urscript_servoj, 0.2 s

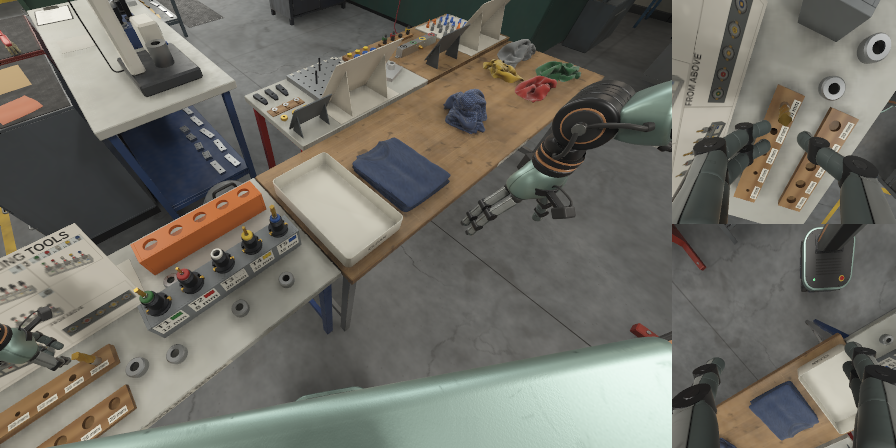R joints -18 117 122 -77 61 123, 394 -395 420, 0 0 -100, 0 100 0, 126, tips 0 -75 146, 12 74 147, -12 74 147. L joints -8 58 71 62 -72 34, 351 621 151, 0 0 -100, -63 -78 0, 28, tips 0 23 146, 12 -22 147, -12 -22 147. Torso joints 924. Base. Camera 124 -10 875, 56 -9 -82, -16 -99 0
servoj([-0.3060, 2.0360, 2.1350, -1.3390, 1.0653, 2.1479]) # right
rq_move(0) # right
set_thumb([0.000, -0.075, 0.146]) # right
set_index([0.012, 0.074, 0.147]) # right
set_middle([-0.012, 0.074, 0.147]) # right
servoj([-0.1469, 1.0060, 1.2316, 1.0788, -1.2492, 0.5917]) # left
rq_move(199) # left
set_thumb([0.000, 0.023, 0.146]) # left
set_index([0.012, -0.022, 0.147]) # left
set_middle([-0.012, -0.022, 0.147]) # left
set_torso([0.924])
set_base([0.000, 0.000, 0.0000])

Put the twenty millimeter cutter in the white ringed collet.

servoj([-0.3043, 2.0332, 2.1366, -1.3415, 1.0680, 2.1495]) # right
servoj([-0.1180, 0.9594, 1.1905, 1.0289, -1.2392, 0.5669]) # left
rq_move(198) # left
set_base([0.000, 0.000, -0.0003])
